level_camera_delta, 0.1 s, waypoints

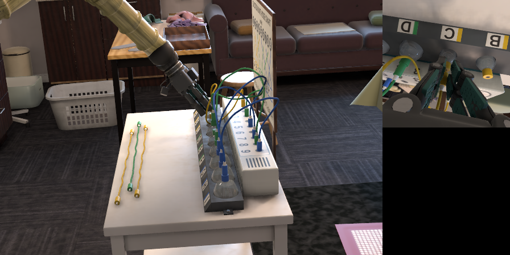R 8 627 1974, 57 82 -8, 14 0 99, 13. Base. Camera 1515, -2 33 94, 100 6 0

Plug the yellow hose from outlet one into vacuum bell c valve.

R499520500500500500494 B500500500
